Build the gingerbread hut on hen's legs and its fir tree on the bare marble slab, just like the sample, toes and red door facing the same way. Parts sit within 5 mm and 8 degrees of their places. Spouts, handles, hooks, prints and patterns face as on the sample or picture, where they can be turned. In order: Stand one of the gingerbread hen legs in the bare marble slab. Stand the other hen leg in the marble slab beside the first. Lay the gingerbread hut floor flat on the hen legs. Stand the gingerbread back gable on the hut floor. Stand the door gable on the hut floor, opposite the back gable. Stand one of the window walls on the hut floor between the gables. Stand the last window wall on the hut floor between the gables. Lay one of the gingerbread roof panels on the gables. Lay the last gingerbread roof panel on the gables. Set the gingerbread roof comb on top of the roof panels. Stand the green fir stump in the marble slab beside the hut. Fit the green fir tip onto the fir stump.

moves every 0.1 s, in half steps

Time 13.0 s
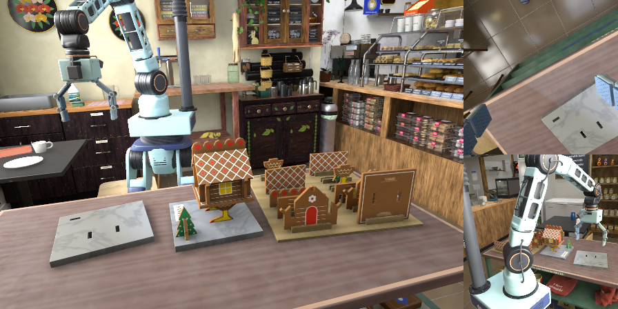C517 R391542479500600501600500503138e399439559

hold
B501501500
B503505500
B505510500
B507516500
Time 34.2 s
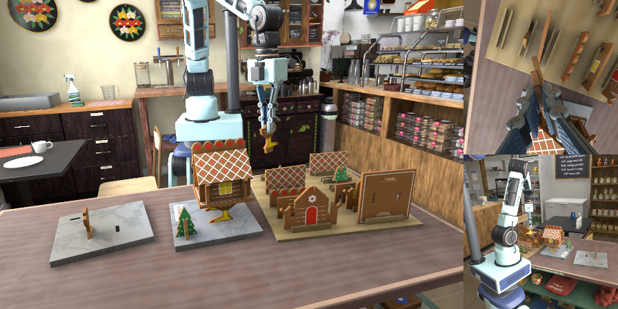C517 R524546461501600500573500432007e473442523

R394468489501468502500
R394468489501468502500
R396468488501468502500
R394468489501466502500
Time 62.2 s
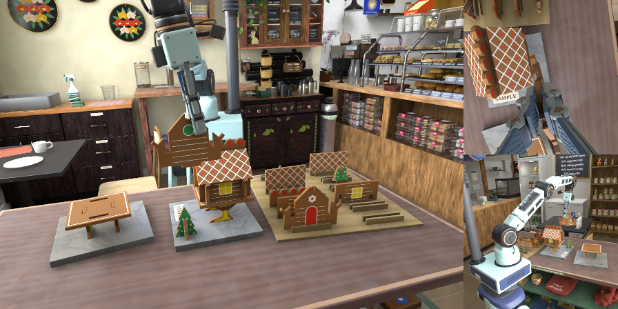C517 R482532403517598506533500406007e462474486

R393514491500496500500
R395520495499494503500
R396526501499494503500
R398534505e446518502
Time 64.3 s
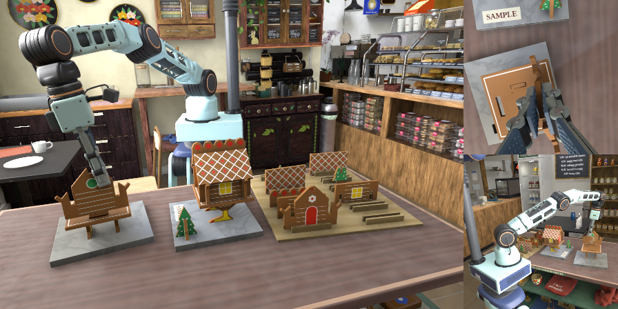C517 R429560403517598508541500409007e436489484

R500504500
R500504500
R500504500
R500504500
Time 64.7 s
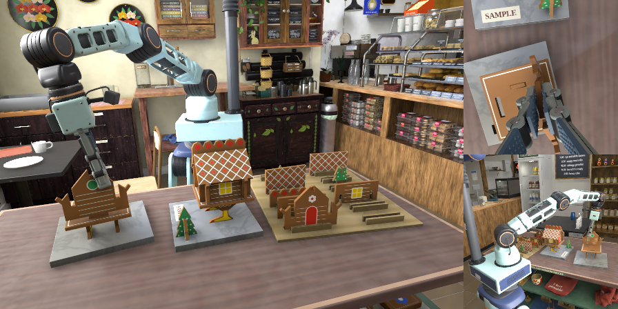C517 R429561403516598508541500409007e436489484

R500506500
R500510500
R500508500
hold
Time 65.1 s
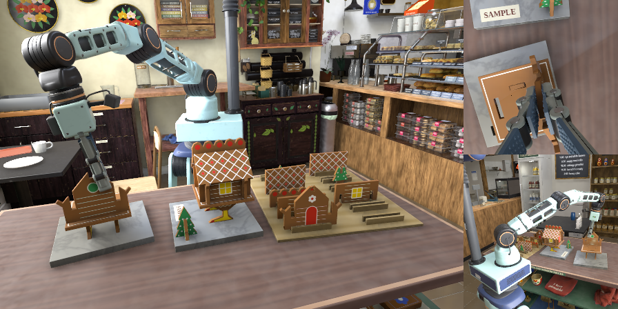C517 R429562403516598508541500409007e436489484

hold
R500500500500500500514
hold
hold
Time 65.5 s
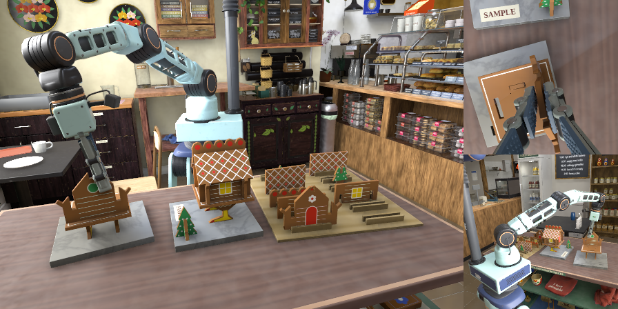C517 R429562403516598508541500409019e436489484

hold
R500498500
R500488500
R500476500
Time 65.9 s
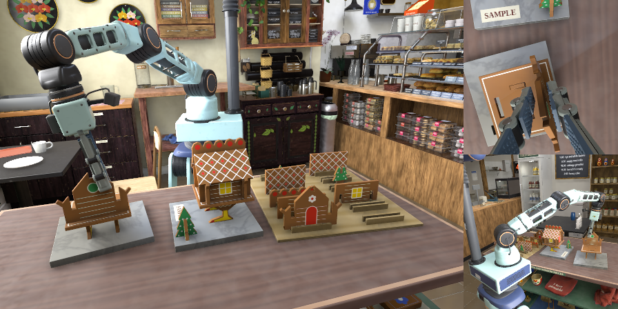C517 R429561403516598508541500409021e436489484

R500462500
R500452500
R505446502
R517450502
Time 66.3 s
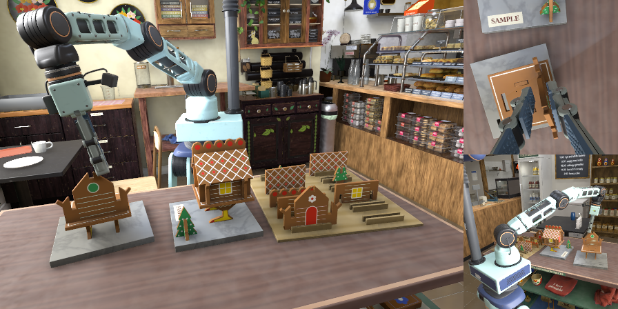C517 R430550404516598508541500409022e438487484

R547462502501502502500
R574480503499506503500
R596494505500506504500
R604504508500506504500
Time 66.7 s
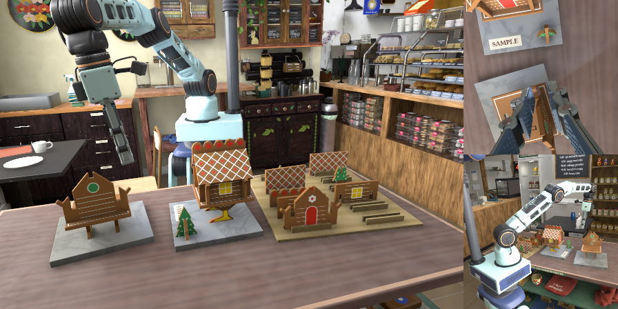C517 R446547405514599507538501407021e444478487

R606510507500508504500e536458517
R606510507497508504500
R606510507497506504500
R606512507499506503500
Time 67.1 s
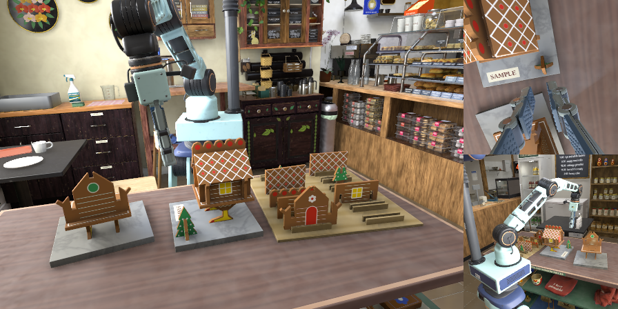C517 R469549407511599505533502406021e453470490

R606512507499506503500
R606510507499508503500
R606510507498508505500
R604510508498506505500
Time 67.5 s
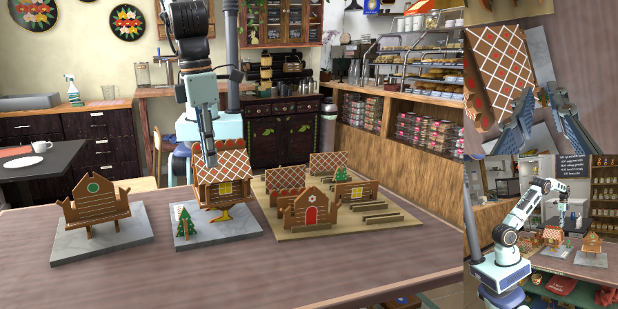C517 R492552408507600504527502404022e464468490

R606510507499506503500
R606510507499506503500e550514491
R606512507497506504500e552516490
R606512507497506504500
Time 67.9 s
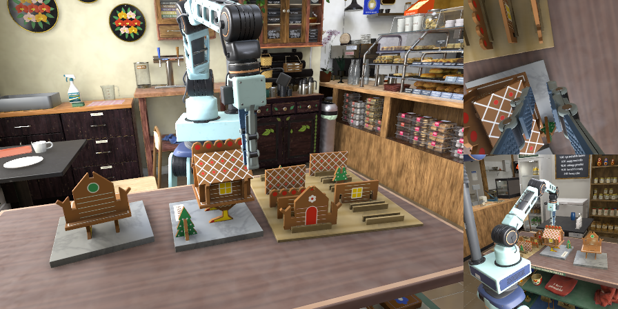C517 R515554410504600503523502403021e476470488

R608512506497506504500
R605512505497508504500
R601514507497508504500
R597518507499506503500
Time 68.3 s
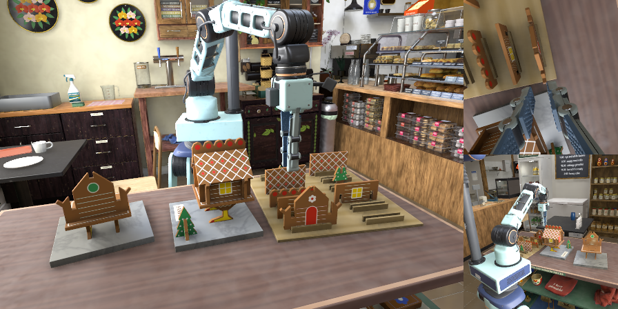C517 R538557412501600501518501402021e491477487

R578526506499504503500
R554532503
R530528502498502501500
R513522500
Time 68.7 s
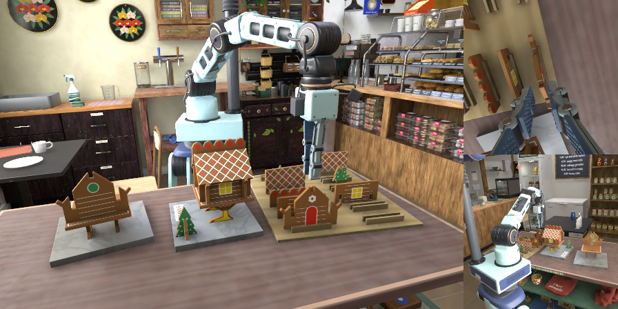C517 R548563413499600501515501401021e500484486

hold
hold
hold
hold
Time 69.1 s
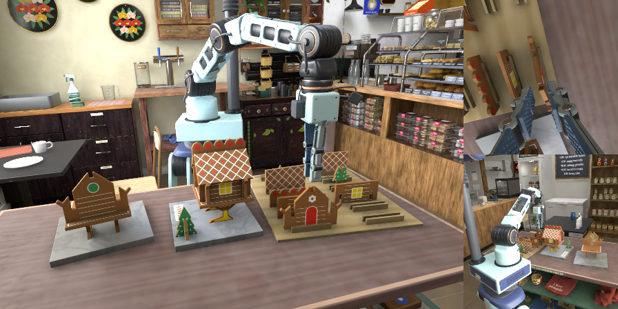C517 R548564413500600501515501401022e501485486

R500514500
R498528501
R498544501
R498550501
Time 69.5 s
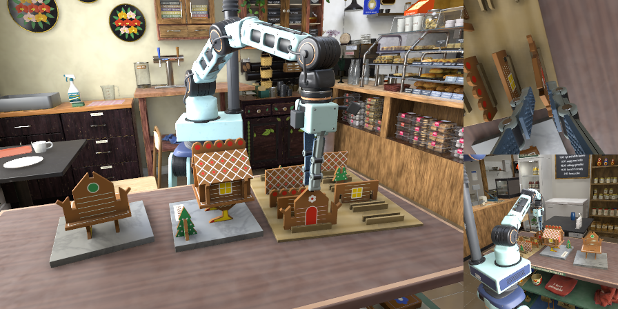C517 R548571413500600501515501401021e500486485

R500542500499502498500
R500528500
R500512500500500500500
hold
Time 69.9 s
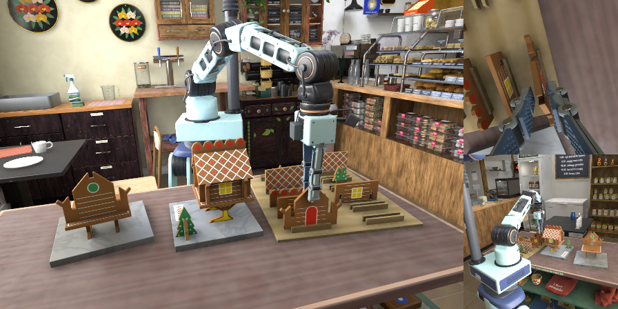C517 R548576413500600501515501401021e500487484

hold
R500500500
R500500500500500500485
hold
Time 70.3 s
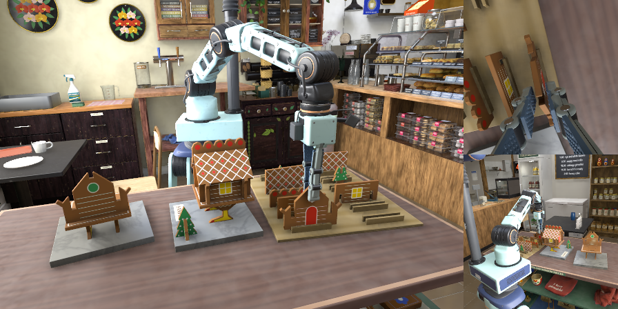C517 R548576413500600501515501401014e500488484

hold
hold
R500498500
R500488500
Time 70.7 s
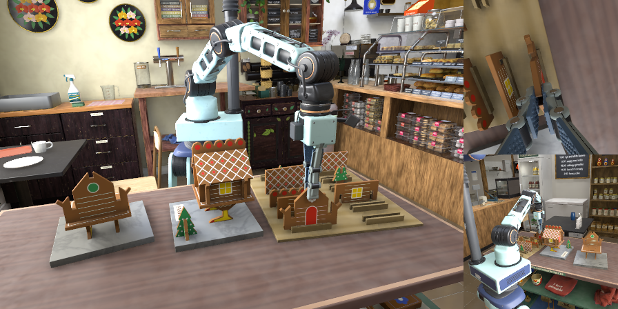C517 R548576413500600501515501401007e500488484

R500474500
R497460499
R488450499
R465438494500498500500e470470507
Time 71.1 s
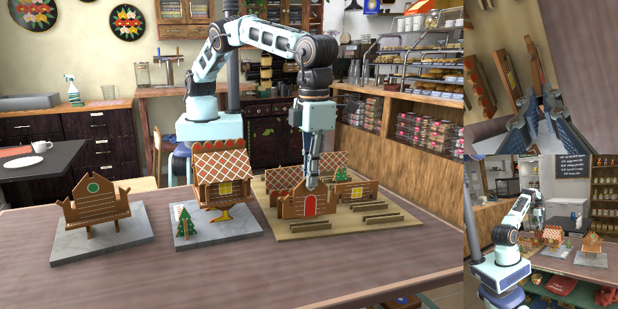C517 R546566413500600501515501401007e500485485

R439430492500496500500
R418430492500496500500
R412436493502496499500
R408440490500494500500
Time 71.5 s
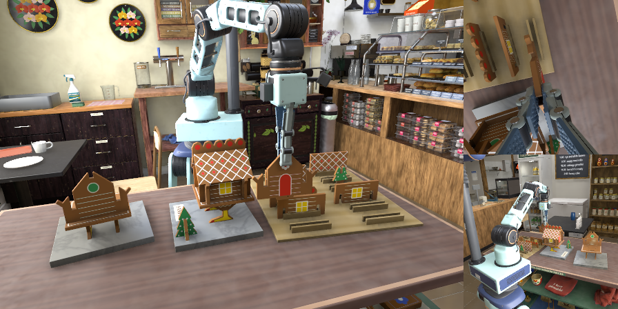C517 R529552411501600501518500402007e489475487

R408444488500494500500
R407442491501494502500
R407442491
R407442491500496500500
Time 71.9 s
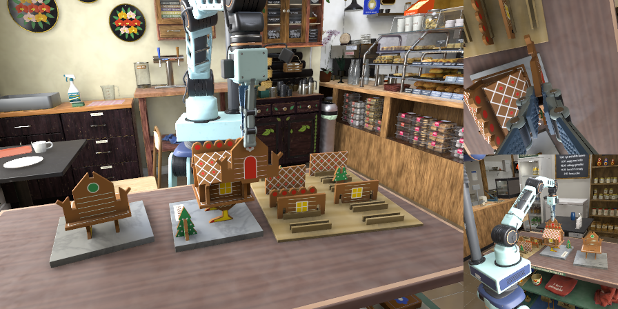C517 R509540408500600500522500403007e479469490

R405444492500494500500
R401448494500494500500
R400454499501494502500e452490508
R397462503501494502500e451488510
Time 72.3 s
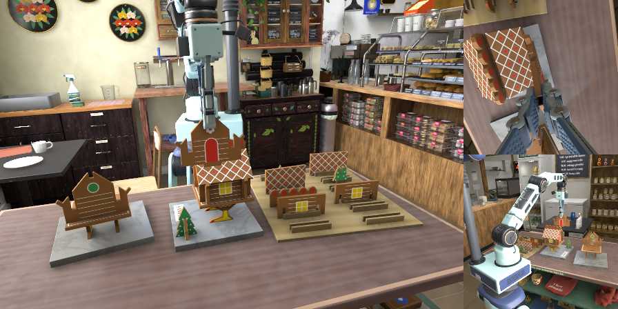C517 R487529407500600500527500404007e469465492

R395470507500494500500
R395478511500494500500
R393484516501494502500
R393492521501494502500
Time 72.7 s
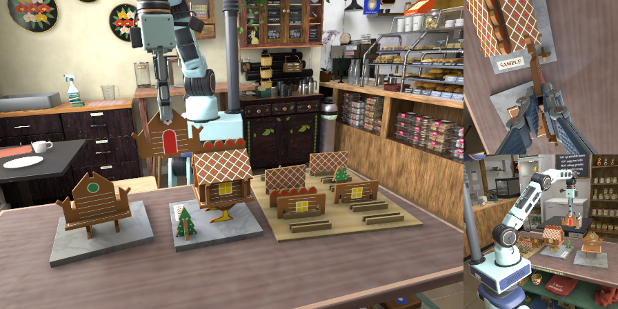C517 R464525410501600501531500405007e459461496

R392500524500494500500
R392506526500494500500
R393510528501494502500
R395516529501494502500
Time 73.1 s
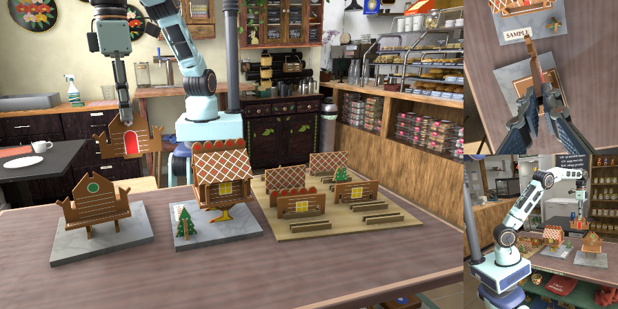C517 R441526415501600501536501407007e450458501

R398524530500494500500e453498523
R401538528500496500500e451502519
R411552525501496502500
R427570521501496502500
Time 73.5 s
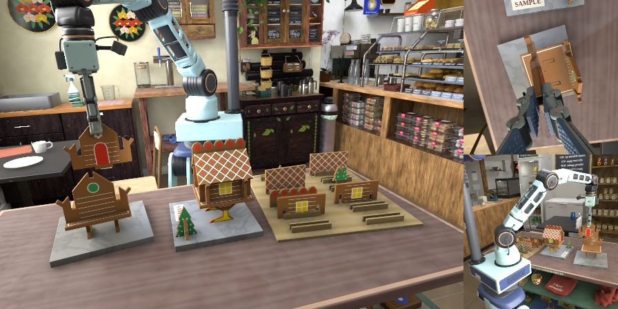C517 R421536420500600501539501408007e440459505

R445582516
R465578512500498500500
R483566507
R495546503
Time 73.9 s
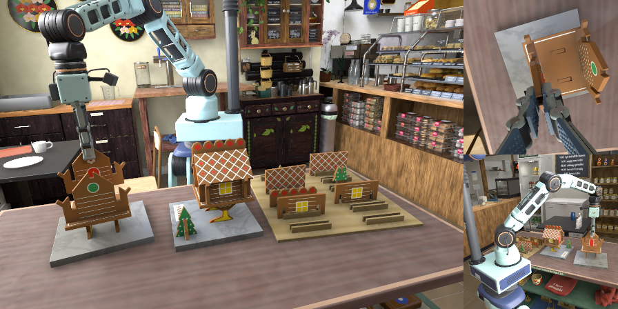C517 R414552422501600501540501409007e435461505

R498528501
R500512500
hold
hold
hold
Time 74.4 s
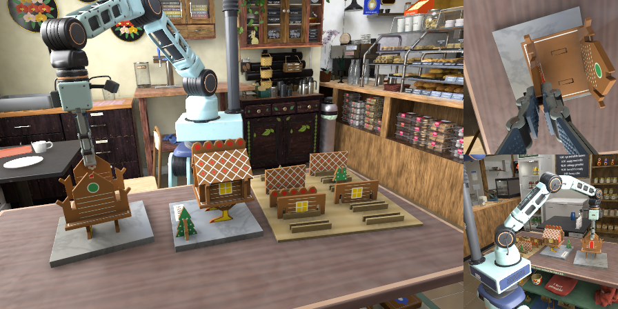C517 R414554422501600501540501409007e435462504

R500500500
R503504501
R503508501
R502508499498498501500
R500506500
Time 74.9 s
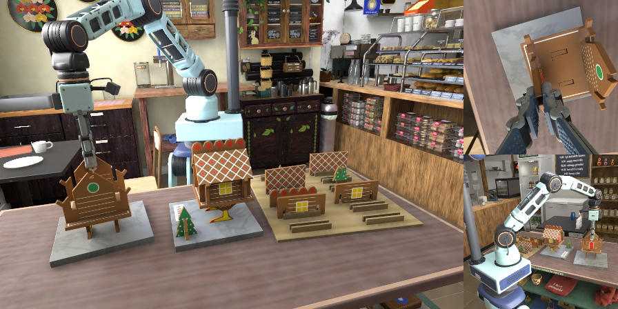C517 R414556422500600501541500409007e435462504

R500502500500500500500
R500502500
R500504500
R500506500
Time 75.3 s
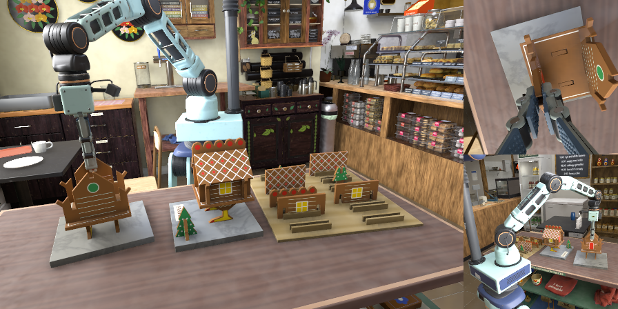C517 R414557422500600501541500409007e435462504

R500510500
R500510500
R500506500
hold
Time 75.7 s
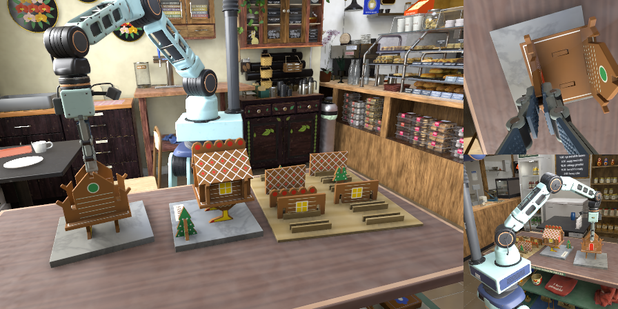C517 R414558422500600501541500409007e435463503

hold
hold
R500500500500500500514
hold
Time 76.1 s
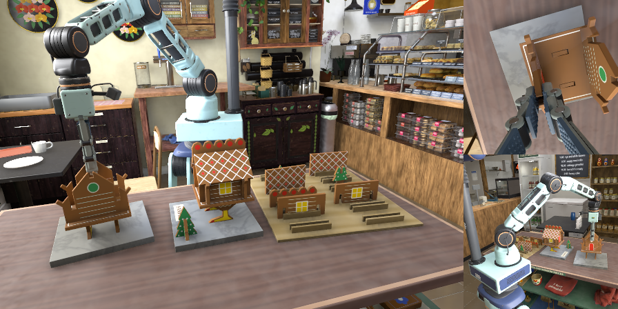C517 R414558422500600501541501409013e435463503

hold
hold
R500494500
R500482500
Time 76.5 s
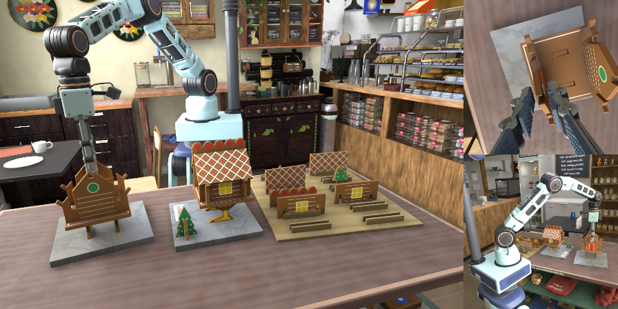C517 R414558422500600501541501409022e435463503

R500468500
R502456499
R514452504
R532456513
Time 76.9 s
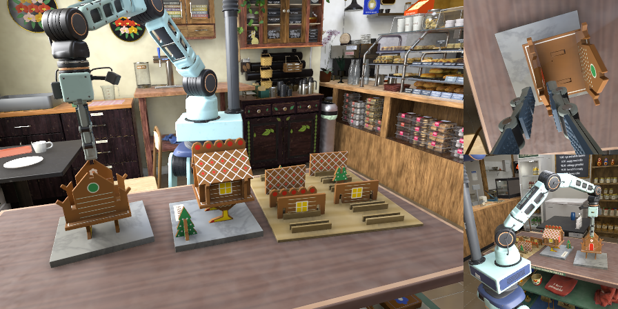C517 R416548423500600500541500409022e436460505

R556466524500502500500
R581484536500504500500e533458537
R594496540500506500500e537460539
R598504543
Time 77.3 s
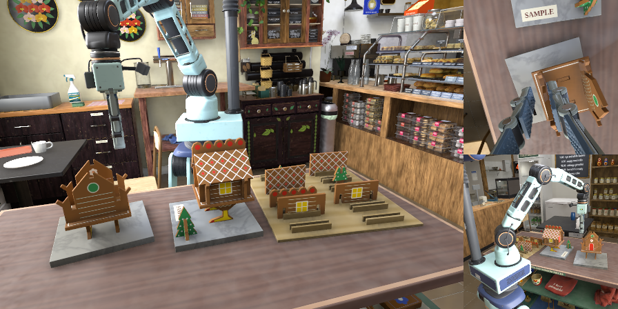C517 R434545431500600500538500407022e444451513

R600506542502504499500
R598506543502504499500
R597506541502504499500
R598506543502504499500
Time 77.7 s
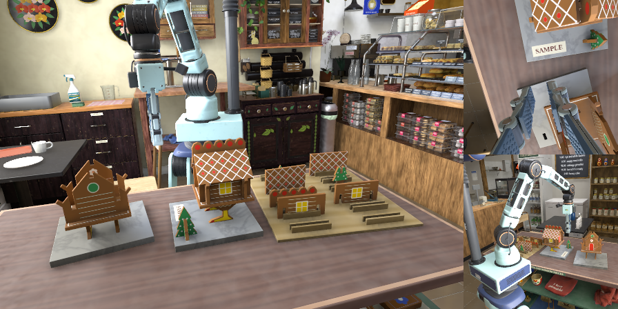C517 R452547439500600500536501407022e453445521

R597506541500504500500
R597506541499504498500
R599506540501504497500
R599508537502506499500
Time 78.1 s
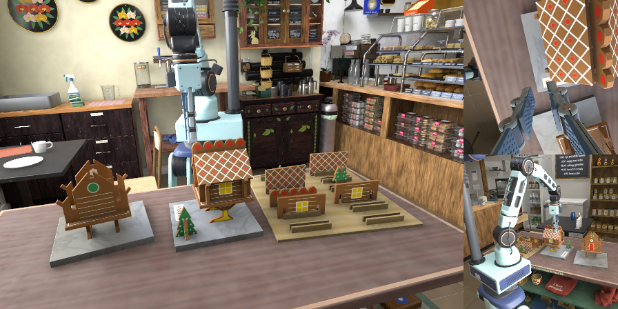C517 R476548450500600500532500405022e461441527

R601510532
R601512528502504499500e520498499
R603514522501504497500e517502489
R604516517501504497500e522506481
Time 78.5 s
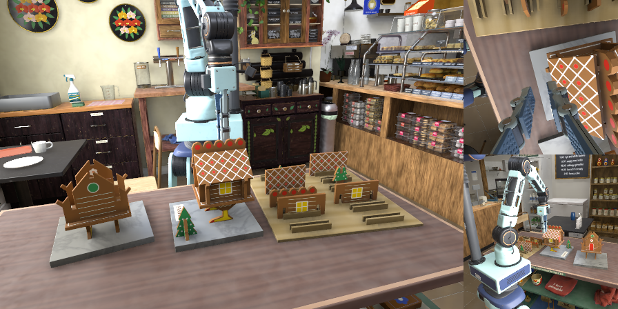C517 R498551456500600501529501404022e466440527

R605518510500504500500e526512472
R607520504500504500500
R606520500499504498500
R604522494499504498500
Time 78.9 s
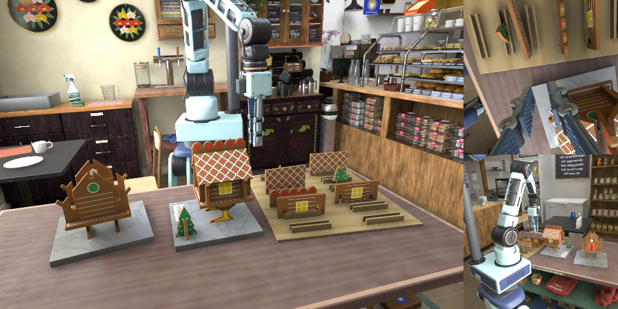C517 R521555457499600500526500403022e473444519

R603524488499504498500
R601524485501504497500
R602524486499504498500
R602524486499504498500
